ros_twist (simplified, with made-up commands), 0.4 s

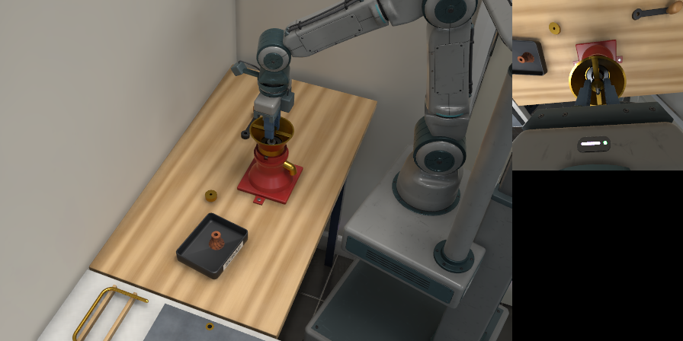R 395 188 175, 0 0 -100, 20 -98 0, 23. Camera -198 1104 1194, 39 -56 -73, -82 -57 0

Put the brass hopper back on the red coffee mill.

twist: {linear: {x: 0.000, y: 0.001, z: 0.000}, angular: {x: 0.00, y: 0.00, z: 0.00}}
gripper: {position: 0.038}
